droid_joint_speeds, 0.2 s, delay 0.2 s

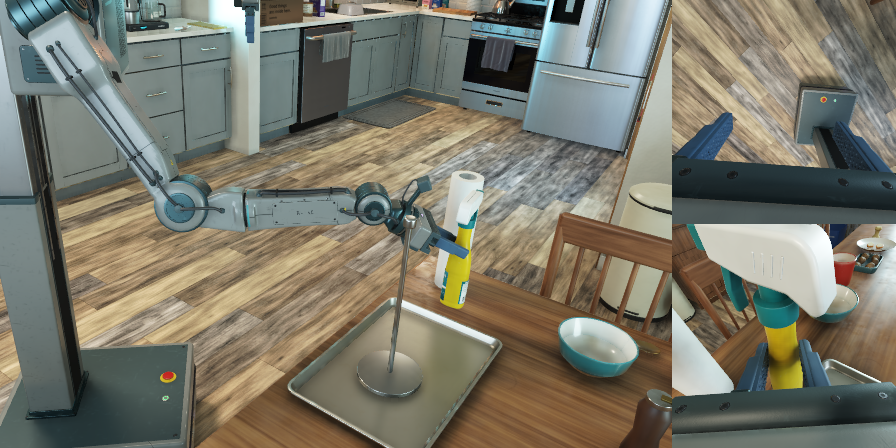R joints 32 15 63 11 -31 2, 842 -416 187, 89 -12 -43, -13 -99 -1, 32. L joints -16 144 122 132 -49 24, 451 378 470, 0 0 -100, 0 -100 0, 110. Torso joints 852. Camera 379 -1378 728, 18 88 -44, 98 -17 6

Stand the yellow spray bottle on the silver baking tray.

[-0.35, 0.10, 0.38, -0.17, -0.04, 0.36, 0.77, -0.01, 0.01, -0.01, 0.02, 0.01, -0.01, 0.00, 0.000]
